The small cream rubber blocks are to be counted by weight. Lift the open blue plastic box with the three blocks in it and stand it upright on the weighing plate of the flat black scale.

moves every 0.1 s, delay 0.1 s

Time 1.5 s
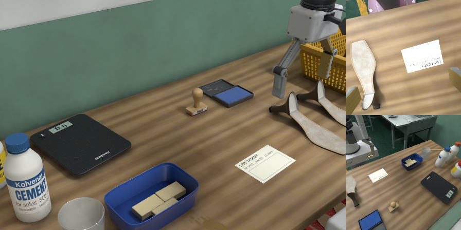C532 R573603440500600501420500439144

hold
R495500497500498500500
R487500493501495501500
R477501489502490502500
R471503486503486503500
R466505484503483503500
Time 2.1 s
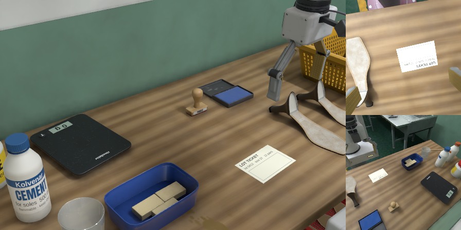C532 R568604437499600502425500434144

R465507482503481504500
R464508482503479505500
R465509483503478506500
R466510484503478506500
R467512484502478506500
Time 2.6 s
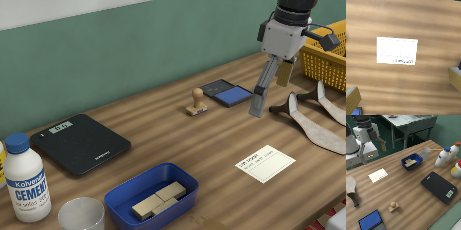C532 R551607429490599506452501412144

R468512484502478506500
R468512484502478506500
R469512484501479506500
R469513484501479506500
R470513485500478506500
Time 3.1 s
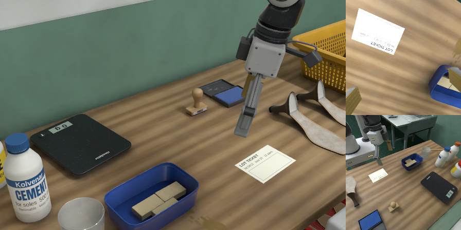C532 R537613422481598504483500401144

R470513485500478506500
R470513485500478507500
R470513484499478507500
R470514485499478507500
R469514485499478506500
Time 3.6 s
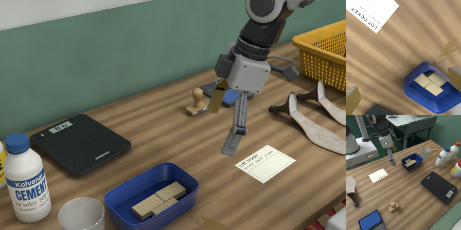C532 R523619415472596495517500401144

R469514484498479506500
R468514483498479506500
R468514483497479506500
R468513483497479506500
R470512485497481505500
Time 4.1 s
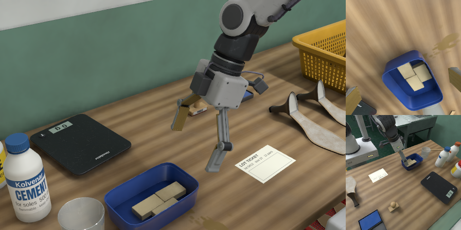C532 R509625408468593482548500412144

R473511485498483505500
R476509487498486504500
R480507489498489503500
R485504493498493502500
hold
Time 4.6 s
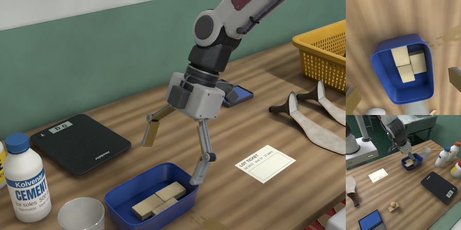C532 R500629402468591473564500423144

hold
hold
R500501499
R498506495
R496512490
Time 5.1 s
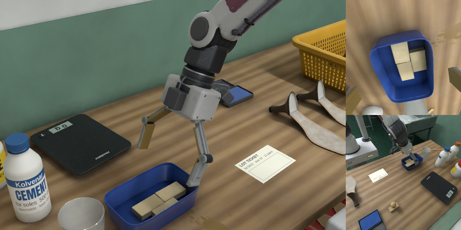C532 R498630401468591472566500425144

R493521488
R491526488
R490527490
R491524492
R493520493500501500500
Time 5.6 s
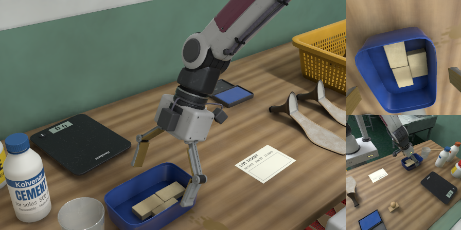C532 R495640397468591472566500425144

R495516495
R497509497
hold
hold
R500500500500500500465
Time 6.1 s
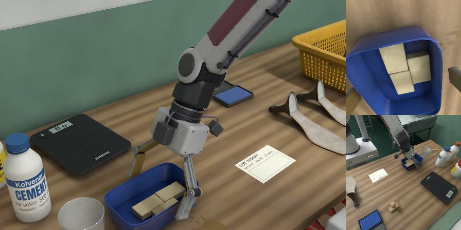C532 R493644395468591472565500424144

hold
hold
hold
hold
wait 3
R500493501
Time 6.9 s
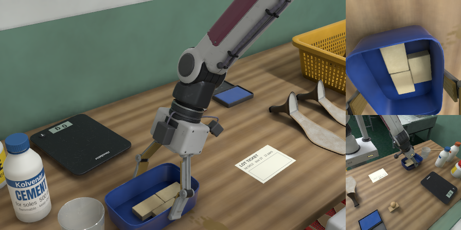C532 R493644395468591472565500424112

R499486501
R498477502
R498473502
R497472504
R497477504
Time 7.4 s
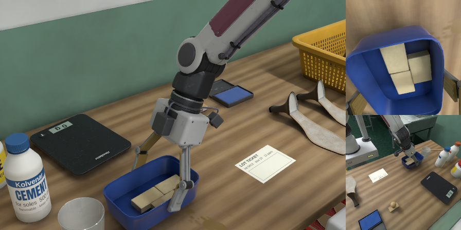C532 R493636396468591472565500424112

R497485503
hold
hold
hold
R497497508500503500500
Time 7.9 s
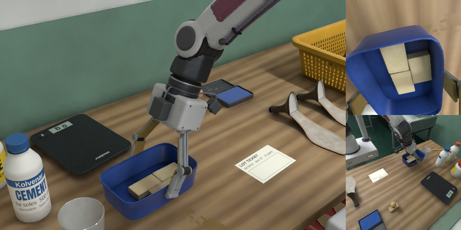C532 R492631397468591472565500424112

R493495517500507500500
R488492525500511500500
R486492528500514500500
R483492531501518500500
R481493533501520500500
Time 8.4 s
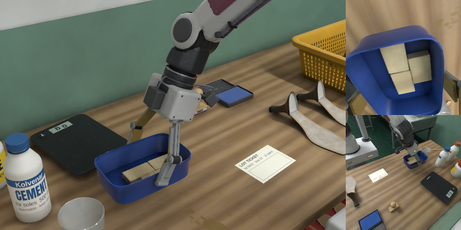C532 R488629405465591477554499416112

R480493532500521501500
R479494531500521501500
R479495530500522501500
R479496529501522500500
R480497527500522500500
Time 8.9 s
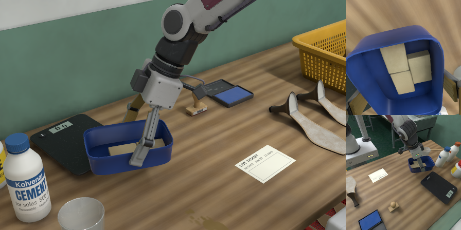C532 R478627420459591491521500402112

R480497526500522500500
R480498525500522500500
R480499524501522500500
R479500523501522501500
R479502522500522501500
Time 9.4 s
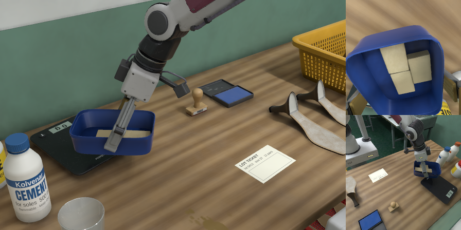C532 R469626432458591505487500401112

R479502521500521501500
R479503520500521500500
R478504519500522500500
R478506519500522500500
R478508517500521501500
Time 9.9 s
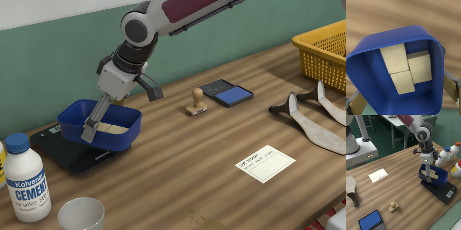C532 R459628440463591518456500410112

R479510515501520501500
R481511511501518500500
R483512509500515500500
R486511506500512500500
R489510504500509501500
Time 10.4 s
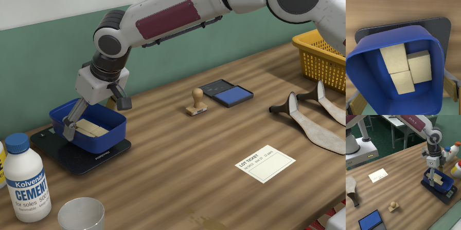C532 R452632445468591527435500424112

R493507501
hold
hold
R499499500500500500500
hold
R500499500
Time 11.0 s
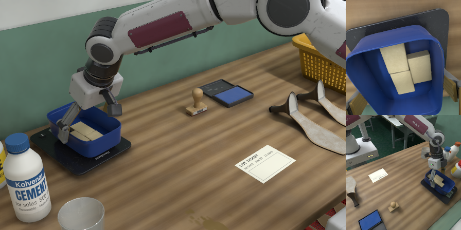C532 R449635446469591529431500428112

R500500499
R500504500
R500508500
R500511500
R500511500
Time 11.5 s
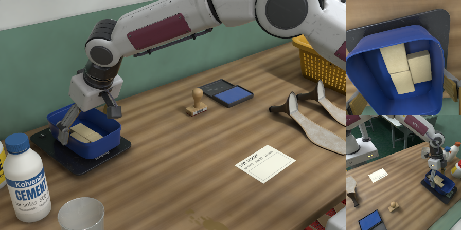C532 R449637446469591529431500428112

R500509500
R500506500
R500503500
hold
hold
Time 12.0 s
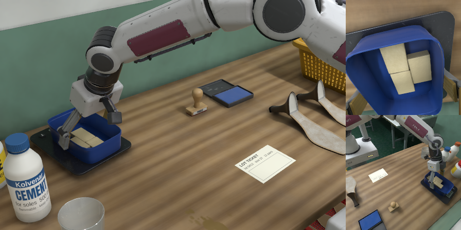C532 R449639446469591529431500428112

R500502500500500500526
hold
hold
hold
R500501500
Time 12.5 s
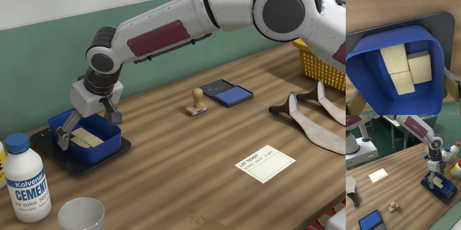C532 R449640446469591529431500428137

hold
R502495498
R504487496
R507476493
R510468491
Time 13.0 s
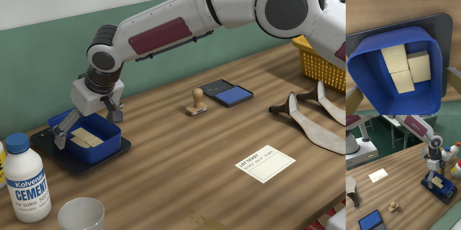C532 R450637445469590529431500428138

R511461490
R511459490
R510461491
R508466492
R506476494
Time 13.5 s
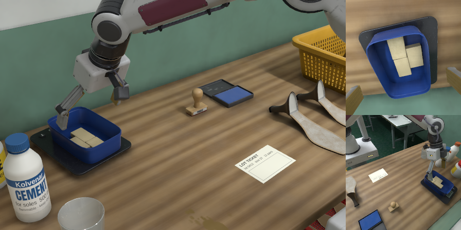C532 R455621441469590530431500428138

hold
hold
hold
hold
hold
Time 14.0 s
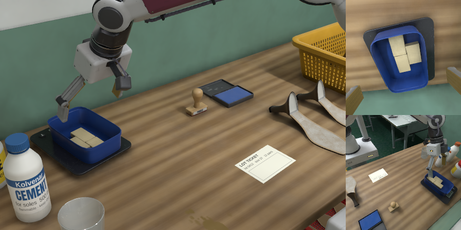C532 R456616440469591529431500428138

hold
hold
hold
hold
hold
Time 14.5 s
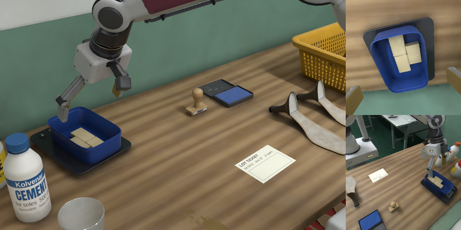C532 R456616440469591529431500428138

done
